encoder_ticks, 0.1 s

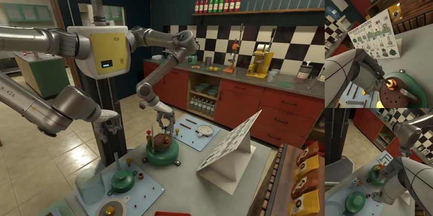R joints 83 79 -114 101 -35 48 77, 493 -284 304, 0 0 -100, -24 97 0, 21, tips 14 25 134, 16 77 136, 7 47 80, -11 43 71. L joints 90 22 -112 114 57 -88 158, 546 0 214, -1 0 -100, -79 -61 1, 10, tips 16 -37 134, 26 -62 136, 6 -63 136, -11 -47 60. Torso joints 891. Base. Camera 980 -506 700, -59 65 -48, 74 67 0
2995,2946,754,3202,1651,2599,2922,21,14,25,134,16,77,136,7,47,80,-11,43,71,3068,2293,775,3340,2696,1051,3840,10,16,-37,134,26,-62,136,6,-63,136,-11,-47,60,891,0,0,2048

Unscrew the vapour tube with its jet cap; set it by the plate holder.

2993,2945,754,3201,1651,2597,2921,20,14,25,134,16,77,135,7,47,80,-11,43,71,3083,2336,705,3390,2528,1159,3714,11,16,-36,134,25,-62,136,6,-64,136,-11,-47,60,893,0,0,2048
